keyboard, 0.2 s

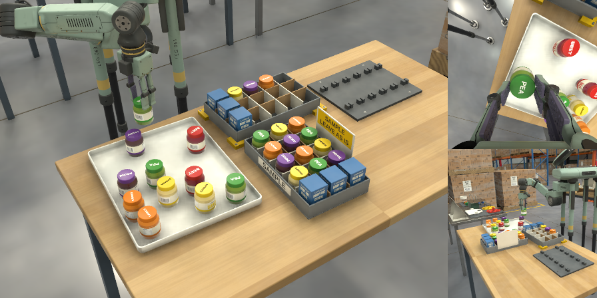R -270 833 1265, -1 100 -1, 79 0 -62, 46. Base. Camera 1009, -3 63 78, 100 4 0

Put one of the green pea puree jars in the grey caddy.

> d39 r1 w25 x8
